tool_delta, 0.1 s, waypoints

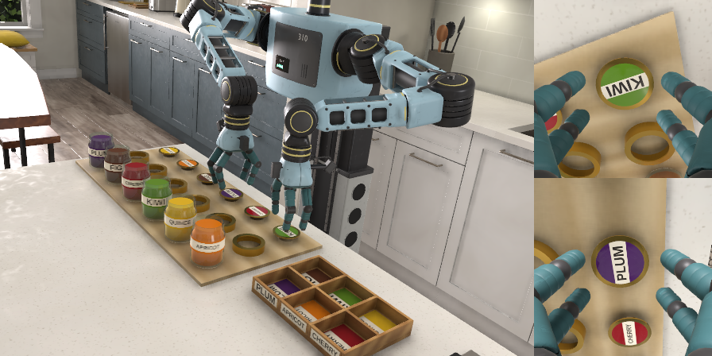R -38 516 1225, 0 100 0, 86 0 51, 59, tips 19 -38 131, 19 38 131, -19 38 131, -19 -38 131. L 93 516 1048, 0 100 0, 28 0 -96, 59, tips 19 38 131, 19 -38 132, -19 -38 132, -19 39 132. Base. Camera 576, 3 38 92, 100 -9 0

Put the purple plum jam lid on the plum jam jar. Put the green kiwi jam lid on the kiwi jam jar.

R500498526500500500501t500500500i500500500m500500500r500500500 L499501527500500500499t500500500i500501500m500501500r500500500 B501500500
